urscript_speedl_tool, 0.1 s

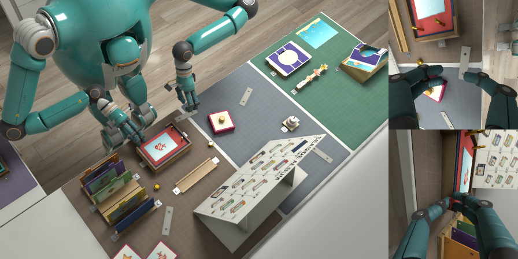R -133 1175 613, 68 47 -56, 39 -88 -27, 0, tips 0 -11 147, 12 6 146, -12 6 146. L 42 1134 750, 10 94 -34, -49 34 80, 34, tips 0 26 130, 12 -25 131, -12 -25 130. Base. Camera 2016, 5 87 50, 100 -6 0

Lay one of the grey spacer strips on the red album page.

speedl(in_tool([0.000, 0.000, 0.000, 0.00, 0.00, 0.00]), a=5) # right
rq_move(245) # right
set_thumb([0.000, -0.020, 0.003]) # right
set_index([0.000, 0.022, 0.001]) # right
set_middle([0.000, 0.024, 0.001]) # right
speedl(in_tool([-0.002, 0.010, 0.020, -0.62, -0.14, -0.01]), a=5) # left
rq_move(188) # left
set_thumb([0.000, 0.000, 0.000]) # left
set_index([0.000, 0.000, 0.000]) # left
set_middle([0.000, 0.000, 0.000]) # left
set_base([0.000, 0.000, 0.00])
